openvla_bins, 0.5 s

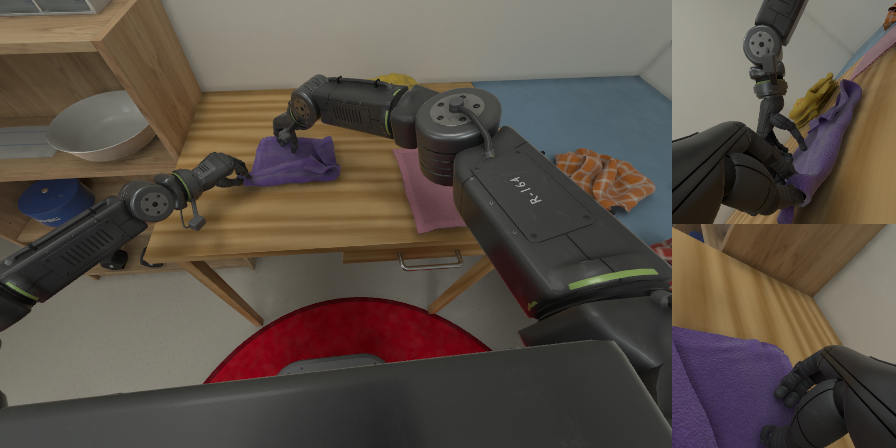R -126 -206 686, -3 51 86, -71 -62 34, 26, tips 12 20 105, 17 59 105, 3 58 105, -11 59 102, -23 60 91. L -214 -108 606, 32 2 95, -56 81 17, 0, tips 13 -32 106, 20 -46 106, 4 -42 107, -11 -38 102, -23 -40 92. Base. Head -6 57. Camera 1264, 0 -54 -84

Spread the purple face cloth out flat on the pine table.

128 128 129 128 128 128 85 129 128 128 128 128 128 128 128 128 128 128 128 128 128 128 128 126 124 131 122 134 0 128 128 128 128 128 128 128 128 128 128 128 128 128 128 128 128 128 128 128 128
